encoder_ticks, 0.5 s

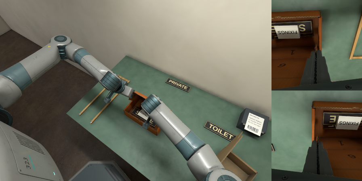R joints 77 33 -94 112 55 -77 80, 624 -106 158, 36 7 -93, -6 100 5, 2. L joints 78 30 -96 117 54 -86 105, 589 107 160, 36 5 -93, -26 96 -5, 2. Torso joints 814. Base. Camera 302 -337 946, 35 47 -81, 72 -69 -9
2927,2425,979,3319,2676,1176,2961,2,2936,2391,954,3374,2658,1066,3244,2,814,0,0,2048

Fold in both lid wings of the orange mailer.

2787,2470,908,3458,2208,1167,3143,0,2844,2342,808,3474,2261,927,3430,0,814,0,0,2048
